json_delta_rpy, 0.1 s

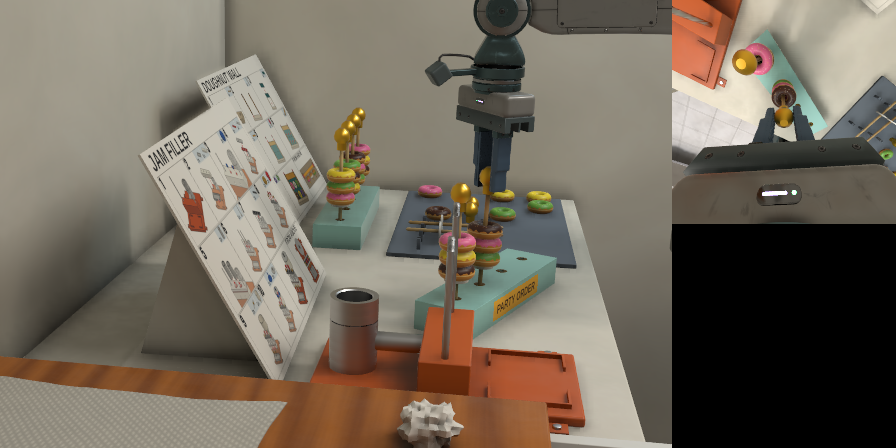R 590 230 185, 0 0 -100, 37 -93 0, 25. Base. Camera 923 1522 485, -9 -96 -27, -100 9 2

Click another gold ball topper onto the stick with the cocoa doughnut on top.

{"arm": {"position": {"x": 1.4, "y": 2.1, "z": -2.5}, "grip": 0.00}}
